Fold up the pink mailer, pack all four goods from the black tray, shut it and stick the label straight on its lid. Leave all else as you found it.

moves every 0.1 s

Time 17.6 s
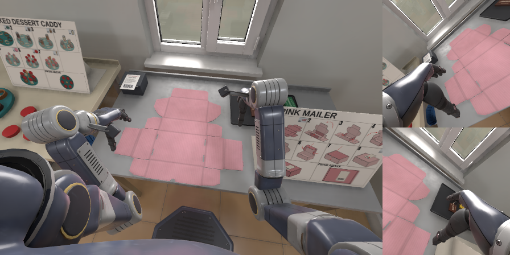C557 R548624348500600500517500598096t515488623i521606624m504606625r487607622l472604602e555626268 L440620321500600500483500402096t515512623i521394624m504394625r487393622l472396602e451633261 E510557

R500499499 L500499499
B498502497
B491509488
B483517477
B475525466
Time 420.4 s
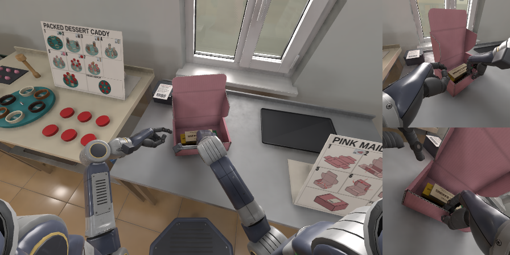C555 R511656334499600504499496600000t514540624i524551625m506553624r490543556l478541551e554635246 L473640326560580497475516405000t533422595i529390621m506460564r490463558l478463554e450635235 E500554

L495502497505513512500
L495502497504513512500
L495502497504513513500
L495502497504512512500
L498501498503507507500
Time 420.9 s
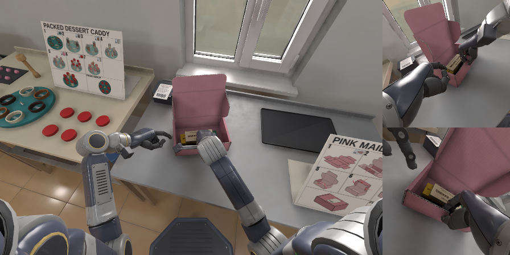C555 R511656334499600504499496600000t514540624i524551625m506553624r490543556l478541551e554635246 L469642324538592492449514415000t533422595i529390621m506460564r490463558l478463554e450635242 E500554

hold
L501500500500500501500
hold
hold
L501503501505504504500
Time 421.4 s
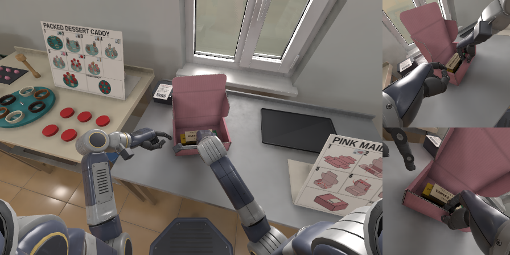C555 R511656334499600504499496600000t514540624i524551625m506553624r490543556l478541551e554635246 L469642324536593493447514417000t533422595i529390621m506460564r490463558l478463554e450635242 E500554

L502506501509508509500
L503507501510509510500
L502506501511509510500
L502507501511509511500
L502508501510508510500
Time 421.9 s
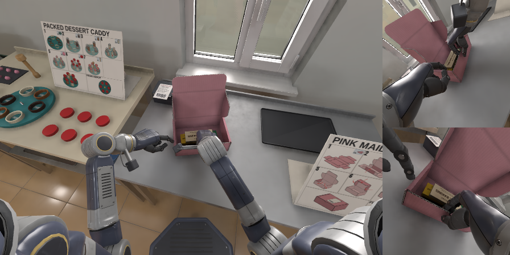C555 R511656334499600504499496600000t514540624i524551625m506553624r490543556l478541551e554635246 L468646325518598507431517430000t533422595i529390621m506460564r490463558l478463554e450635239 E500554

L502510501506505506500
L501513500
L501515500
L500514500
L500510500
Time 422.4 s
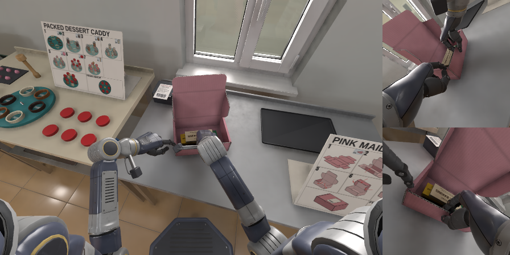C554 R511656334499600504499496600000t514540624i524551625m506553624r490543556l478541551e554635246 L469651325514598513427519434000t533422595i529388620m506460564r490463558l478463554e450635235 E500554

Li500502501
Li500502501
L501508501498500502500i500502502
hold
L502507500i500504502
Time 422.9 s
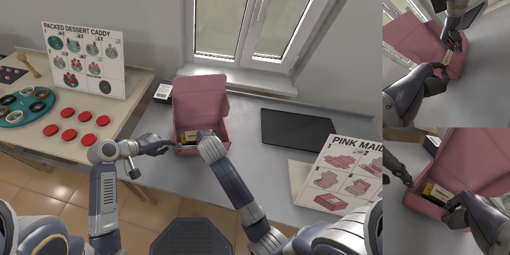C554 R511656334499600504499496600000t514540624i524551625m506553624r490543556l478541551e554635246 L468652326516598514427521435000t533422595i529386620m506460564r490463558l478463554e450634234 E500554

R503514497 Li499505502
R503509497
R503504498t504528486i496486493m499487493 Li499507503
R503503498t501510497i499495498m500495498
Rt500499500i499501500m501500500 Li499507503
